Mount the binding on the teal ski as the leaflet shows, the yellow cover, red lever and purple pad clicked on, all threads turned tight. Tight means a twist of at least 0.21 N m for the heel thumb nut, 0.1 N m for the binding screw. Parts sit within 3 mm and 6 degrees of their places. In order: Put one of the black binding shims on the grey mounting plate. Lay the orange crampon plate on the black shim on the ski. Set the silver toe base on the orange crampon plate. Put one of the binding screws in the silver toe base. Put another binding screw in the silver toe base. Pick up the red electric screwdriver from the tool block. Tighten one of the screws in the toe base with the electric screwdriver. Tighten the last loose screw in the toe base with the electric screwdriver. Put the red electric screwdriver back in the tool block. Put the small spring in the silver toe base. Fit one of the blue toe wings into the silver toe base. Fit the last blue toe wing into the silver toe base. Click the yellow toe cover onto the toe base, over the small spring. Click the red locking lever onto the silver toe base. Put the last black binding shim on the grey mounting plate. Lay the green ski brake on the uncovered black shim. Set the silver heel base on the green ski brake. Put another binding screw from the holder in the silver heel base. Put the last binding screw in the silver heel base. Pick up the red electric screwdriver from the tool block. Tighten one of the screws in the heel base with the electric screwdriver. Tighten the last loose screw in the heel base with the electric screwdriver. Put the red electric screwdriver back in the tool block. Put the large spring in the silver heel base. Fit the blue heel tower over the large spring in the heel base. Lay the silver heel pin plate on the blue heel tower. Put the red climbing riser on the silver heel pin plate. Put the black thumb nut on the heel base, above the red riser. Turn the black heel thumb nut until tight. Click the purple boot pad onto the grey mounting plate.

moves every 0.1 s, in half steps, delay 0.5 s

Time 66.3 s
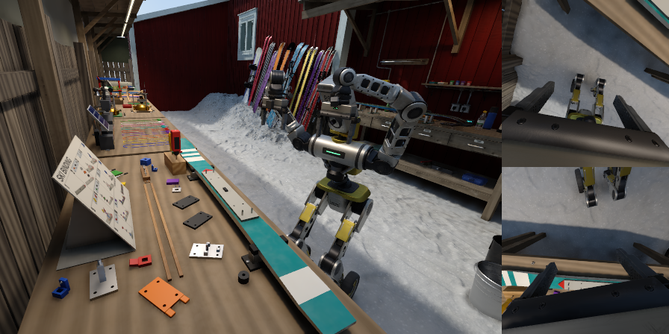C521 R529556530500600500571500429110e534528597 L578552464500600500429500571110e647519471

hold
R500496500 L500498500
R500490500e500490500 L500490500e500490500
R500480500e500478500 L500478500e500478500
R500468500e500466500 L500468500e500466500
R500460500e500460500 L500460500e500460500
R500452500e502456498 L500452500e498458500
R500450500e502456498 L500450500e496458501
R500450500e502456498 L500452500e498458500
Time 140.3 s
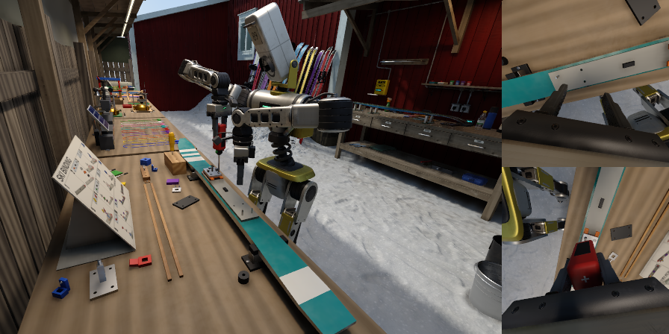C521 R470562499500600500445500417042e427500557 L495587443500600500502500600065e551521400

hold
hold
hold
hold
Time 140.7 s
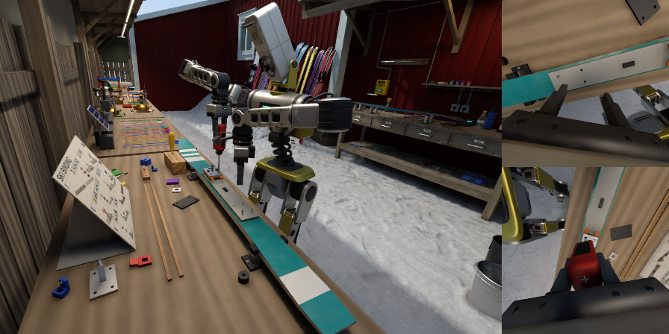C521 R470562499500600500445500417042e427500556 L495587443500600500502500600065e551521400

R498520500
hold
hold
hold
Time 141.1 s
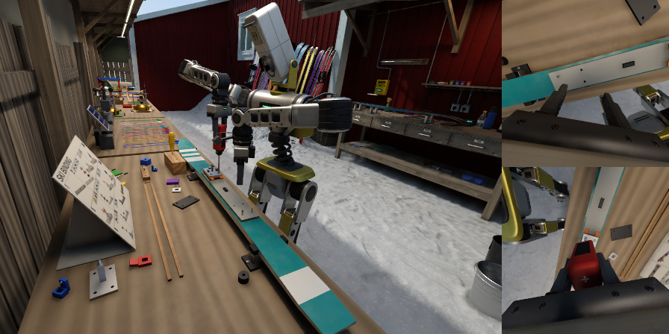C521 R470563499500600500445500417042e427500556 L495587443500600500502500600065e551521400

hold
hold
R500510500
R500504500
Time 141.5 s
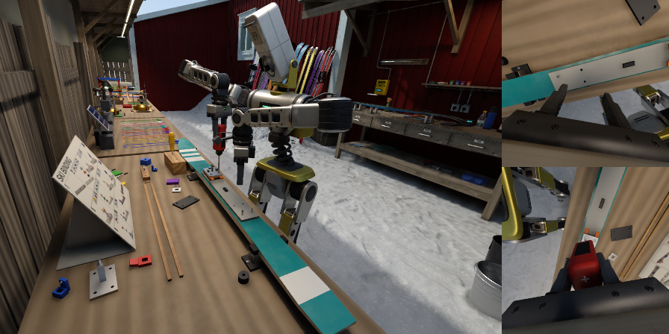C521 R470563499500600500446500416042e427501556 L495587443500600500502500600065e551521400

R500502500500500498500
R500500500500496498500
R500498500
R500492500
R498476502
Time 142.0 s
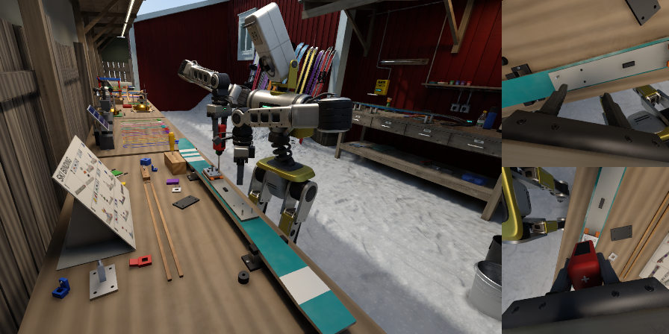C521 R470563499500600500446500416042e427501557 L494588443500600500502500600065e551521400

R489462509500504500500
R456456538498510500500e507502574
R422458569500516500500e509524618
R404470587500520500500e513548631
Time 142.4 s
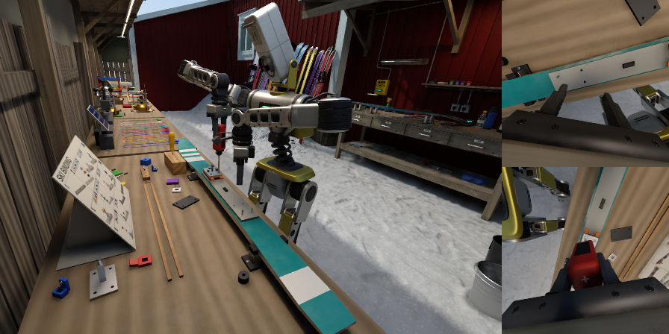C521 R470562499500600500447500415042e427501557 L494587443500600500502500600065e551521400

R401484589500522500500e520564626
R398496588500524502500e530566611
R399502590502524502500
R399508590502524502500
